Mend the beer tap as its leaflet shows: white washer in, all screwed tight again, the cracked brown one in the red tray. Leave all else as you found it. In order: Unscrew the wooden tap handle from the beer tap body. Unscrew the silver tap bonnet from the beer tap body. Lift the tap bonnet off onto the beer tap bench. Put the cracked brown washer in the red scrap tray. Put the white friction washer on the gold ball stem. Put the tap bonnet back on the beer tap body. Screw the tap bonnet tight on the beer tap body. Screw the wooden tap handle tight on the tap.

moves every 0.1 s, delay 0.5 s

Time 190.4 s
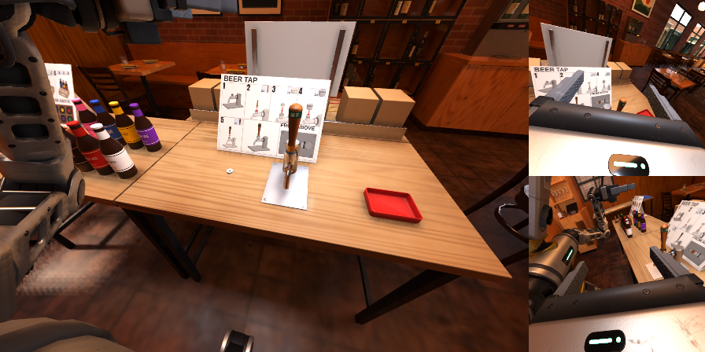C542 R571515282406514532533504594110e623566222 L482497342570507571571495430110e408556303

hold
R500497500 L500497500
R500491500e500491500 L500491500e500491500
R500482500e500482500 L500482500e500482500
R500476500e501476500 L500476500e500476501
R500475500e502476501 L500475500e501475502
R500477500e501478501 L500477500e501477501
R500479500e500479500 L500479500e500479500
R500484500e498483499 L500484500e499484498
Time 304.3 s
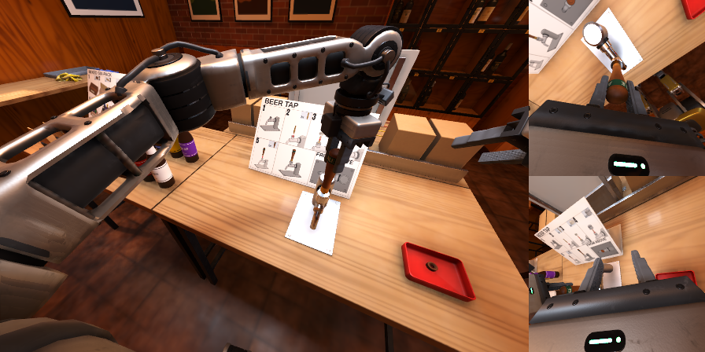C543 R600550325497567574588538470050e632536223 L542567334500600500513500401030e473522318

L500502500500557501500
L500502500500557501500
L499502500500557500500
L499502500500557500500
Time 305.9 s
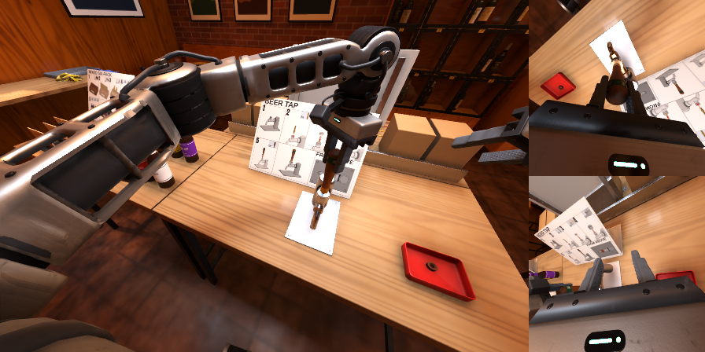C543 R600550325497567574588538470050e632536223 L542567334501600500463500593030e472525319

L500499500500487500500
L501500500500465500500
L501500500500449500500
L500500500500444500500
L500499500500444500500
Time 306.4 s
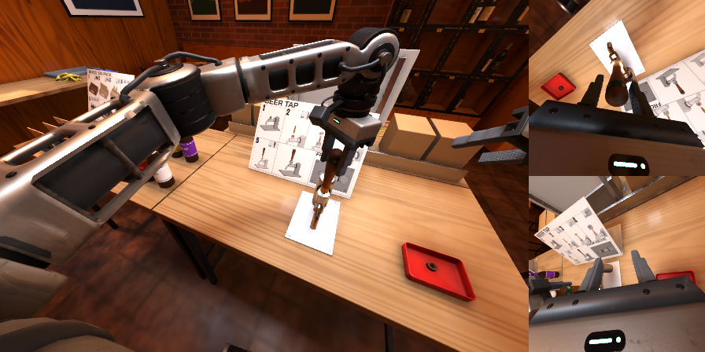C543 R600550325497567574588538470050e632536222 L542568334501600500464500593046e472525319

L500500500500444500500
L500500500500443500500
L500500500500443500500
L500500500500443500500
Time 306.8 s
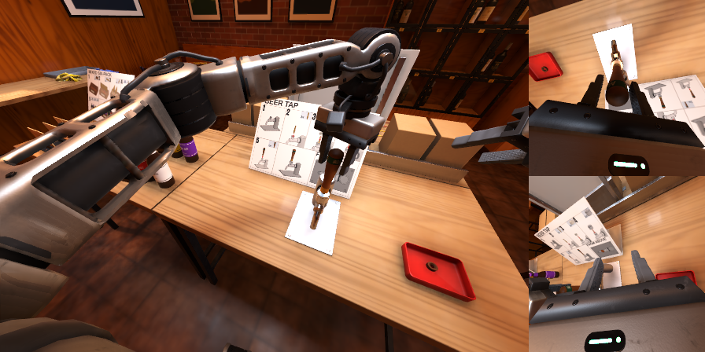C543 R600550325497567574588538470050e632536223 L542568334500600500428500569046e472525319

L500500500500443500500
L500500500500443500500
L500500500500444500500
L500499500500444500500
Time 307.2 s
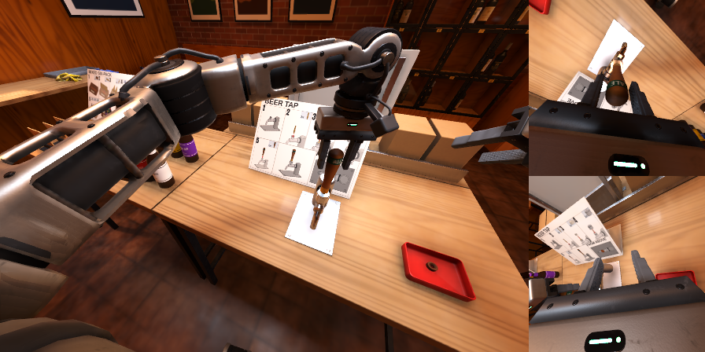C543 R600550325497567574588538470050e632536223 L542568334500600501400500493046e473524318

L500499500500443500500
L500500500500443500500
L500500500501444500500
L500500500501444500500
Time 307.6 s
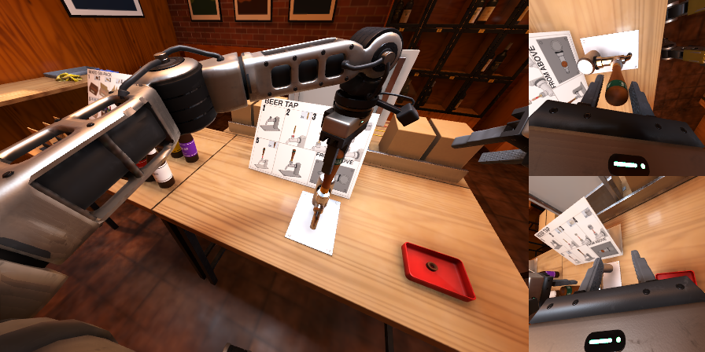C543 R600550325497567574588538470050e632536223 L542568334499600500438500421046e473523318

L500500500500443500500
L500500500500443500500
L500500500500443500500
L500500500500444500500
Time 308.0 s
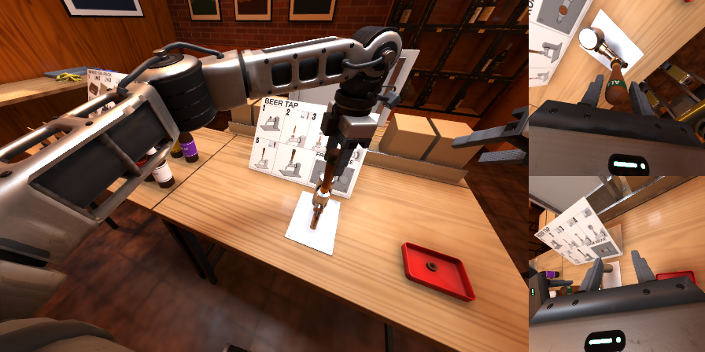C543 R600550325497567574588538470050e632536223 L542568334499600499517499401046e473523318

L500499500500444500500
L500499500500443500500
L500500500501443500500
L500500500501443500500
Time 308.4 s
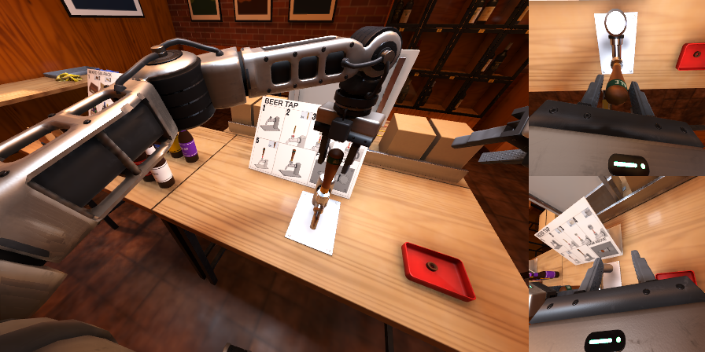C543 R600550325497567574588538470050e632536223 L542568334500600499584500446046e473522318

L500500500500443500500
L500500500500444500500
L500500500500444500500
L500500500500456500500
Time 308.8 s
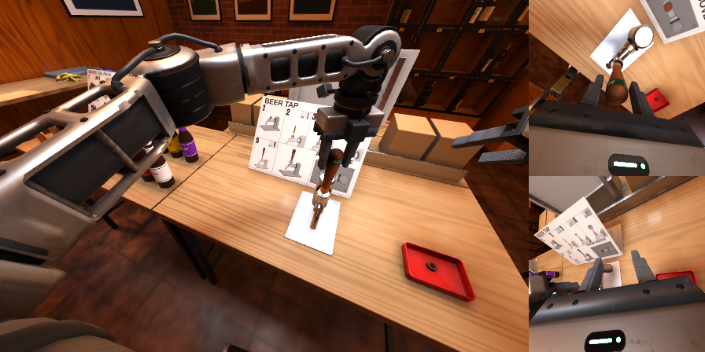C543 R600550325497567574588538470050e632536222 L542567334500600499597500526046e472520318

L500500500500478500500
L500500500500494500500
hold
hold
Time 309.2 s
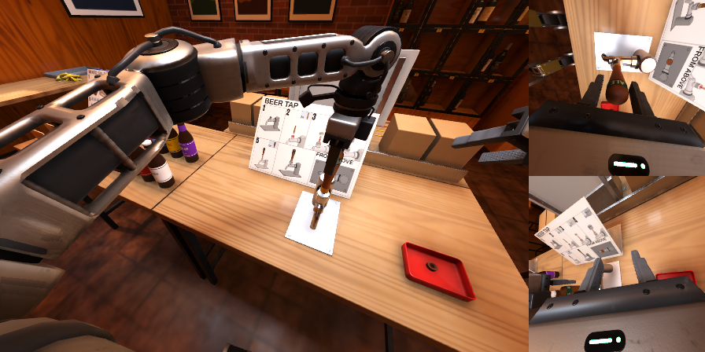C543 R600550325497567574588538470050e632536223 L542567334500600500545500589046e472519318

L500500500500500500460
L500500500500500500460
L500500500500500500460
L500500500500500500490
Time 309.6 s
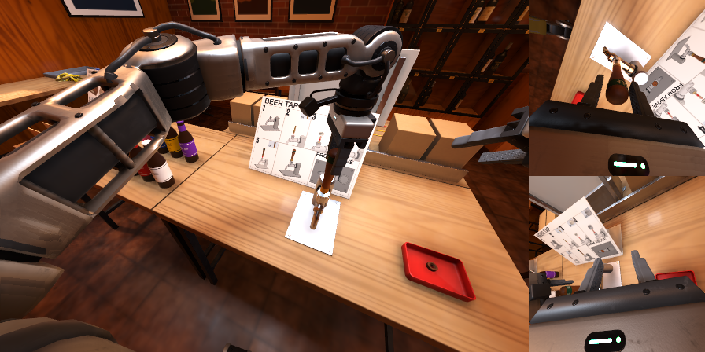C543 R600550325497567574588538470050e632536222 L542567334500600500507500600046e472518317

L500500500499513500490
L500500500499535500490
L500500499500551500500
L500500499500556500500
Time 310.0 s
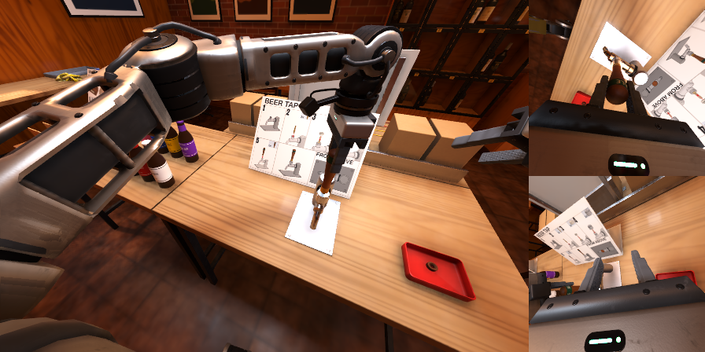C543 R600550325497567574588538470050e632536222 L542567334500600501507499600031e472518317

L499500499499556500500
L499500500499556500500
L499500499500557500500
L500500499500557501500
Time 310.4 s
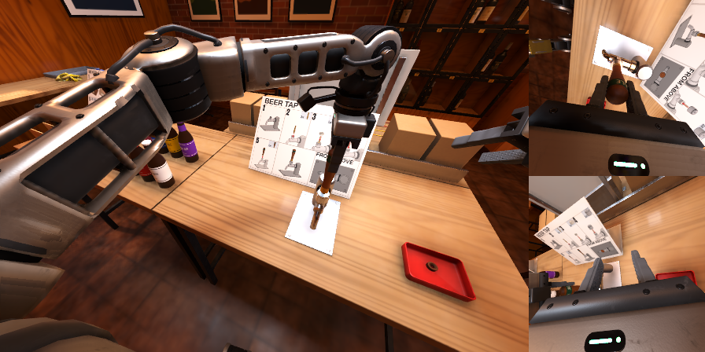C543 R600550325497567574588538470050e632536222 L542567334500600500539500592030e472518317

L500500500500557501500
L500500500500557501500
R500500500 L499500500500556500500
L499500500500556500500
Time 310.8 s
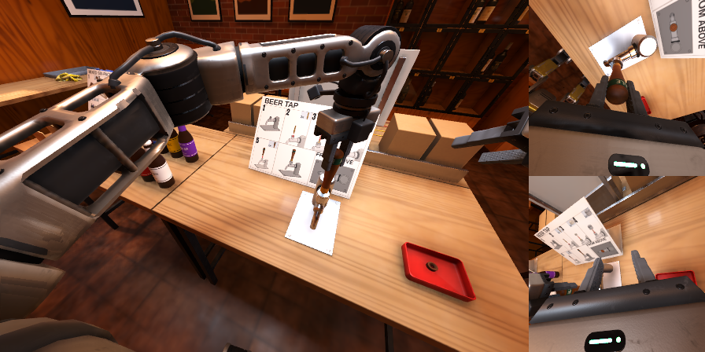C543 R600550325497567574588538470050e632536222 L542567334501600500594499534030e472520318

L499500500500557501500
L500500500500557501500
L500500500500557501500
L500500500500557500500
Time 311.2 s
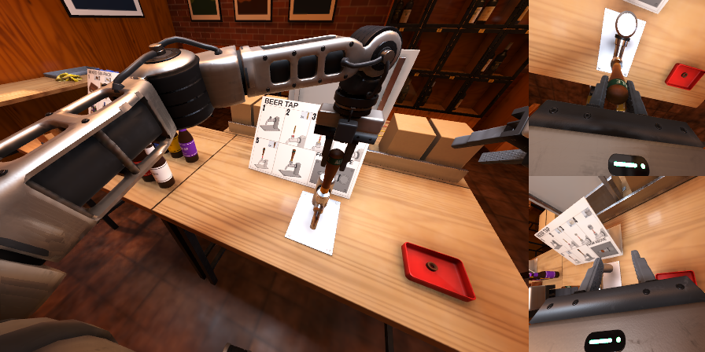C543 R600550325497567574588538470050e632536222 L542567334500600500588500453030e472521318

L500500500500557500500
L500500500500556500500
L500500500500556500500
L500500500500557500500
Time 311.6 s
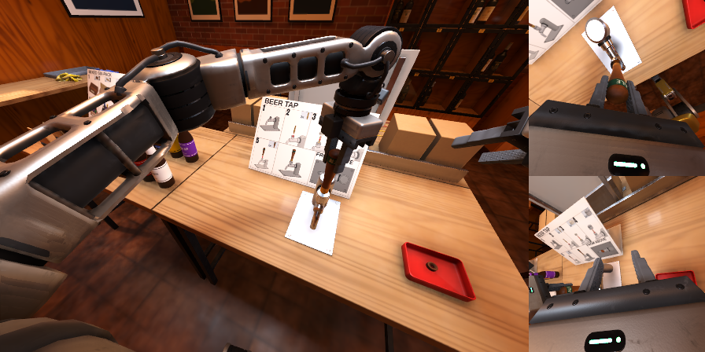C543 R600550325497567574588538470050e632536222 L542567334500600500524500403030e472522318

L500500500500557500500
L500500500500557500500
L500500500499557500500
L500500500499557500500
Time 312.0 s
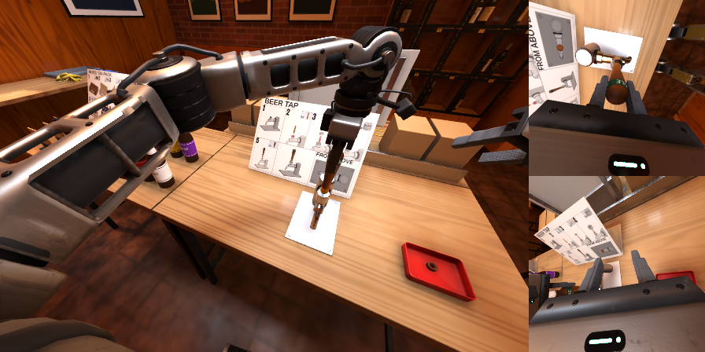C543 R600550325497567574588538470050e632536222 L542567334500600500445500417030e472523318

L500500499500557500500
L500500499500556500500
L500500500500556501500
L501500500500557501500
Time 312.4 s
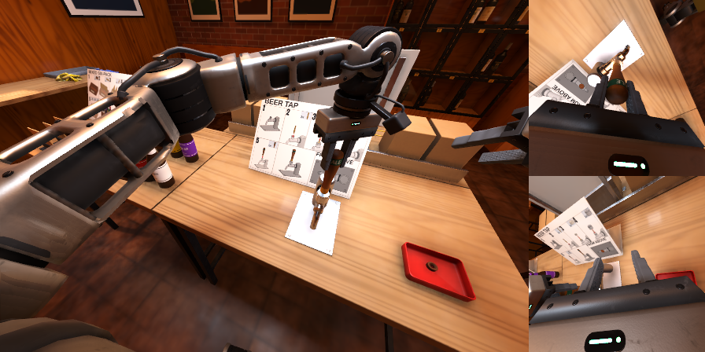C543 R600550325497567574588538470050e632536222 L542568334500600501401500486030e472524318

L500500500500545500500
L500500500500522500500
hold
hold
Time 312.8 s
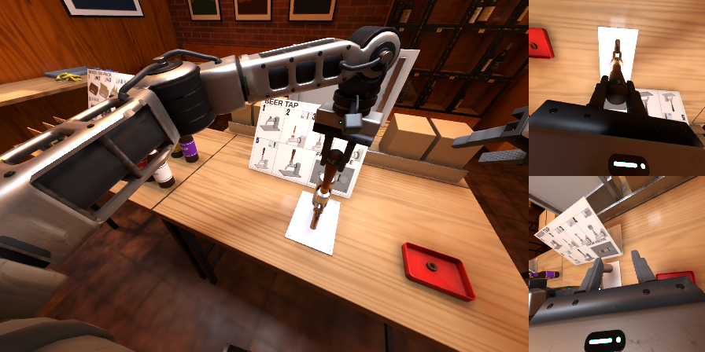C543 R600550325497567574588538470050e632536222 L542568334501600501423500563030e472525319

hold
L500500500500500500516
hold
hold
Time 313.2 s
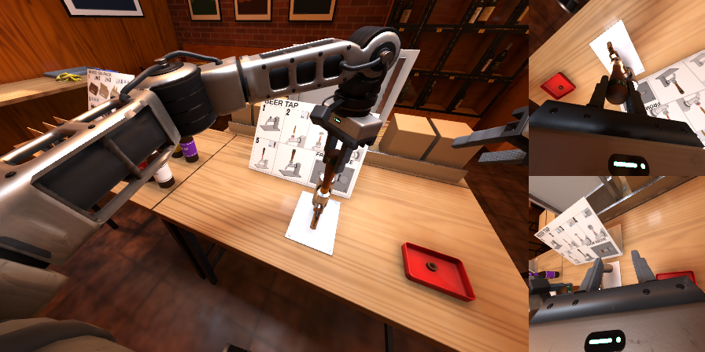C543 R600550325497567574588537470050e632536222 L542568334500600500463500593030e472525319

hold
L500500500500488500500
L500500500500466500500
L500500500500449500500
L500500500500444500500
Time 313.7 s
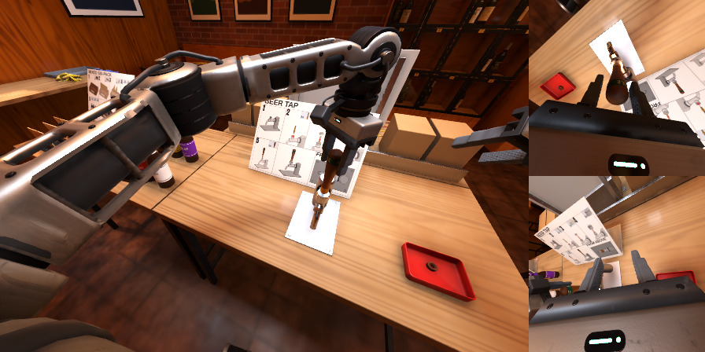C543 R600550325497567574588538470050e632536222 L542568334500600501463500593046e472525318

L500500500500443500500
L499500500500443499500
L499500500500443499500
L500500500500443500500
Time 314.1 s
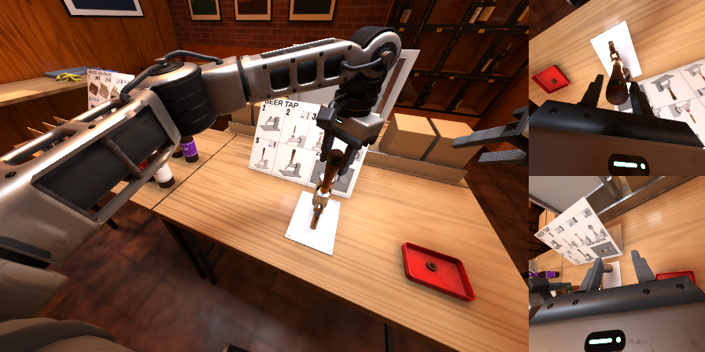C543 R600550325497567574588538470050e632536222 L542568334500600501444500583046e473525318

L501500500500443500500
L500500500500444500500
L499500500500444500500
L500500500500443500500
